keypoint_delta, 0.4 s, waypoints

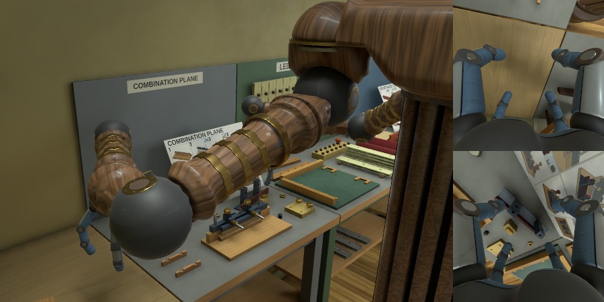R 99 626 1466, 0 100 0, 58 0 82, 129, tips 0 -74 179, 75 0 179, 0 74 179, -75 0 179. L -251 558 865, 0 100 0, 99 0 13, 129, tips 0 74 179, 74 0 178, 0 -74 179, -74 0 179. Base. Camera 728, 0 33 94, 100 -1 0

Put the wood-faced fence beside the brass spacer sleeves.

R501527500497500494504502500t500500500i500500500m500500500r499500501 L500500500504500501495500499t500500500i500500500m500500500r499500500 B500500500
